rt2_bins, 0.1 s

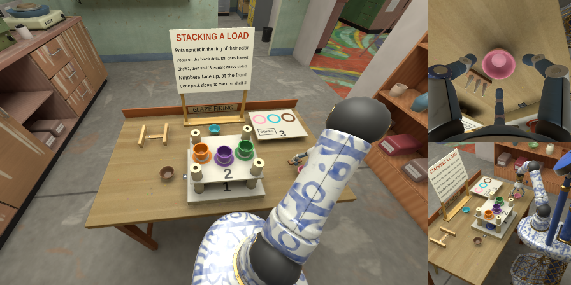R 402 -345 61, 0 0 -100, -39 92 0, 90, tips 0 -53 147, 45 26 146, -46 26 147. Base. Head -6 49. Camera 17 143 738, 66 -7 -75, -10 -99 0

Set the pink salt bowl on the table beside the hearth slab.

0 129 127 121 128 128 128 92 128 128 128 128 128 128 128 128 128 128 128 128 128 128
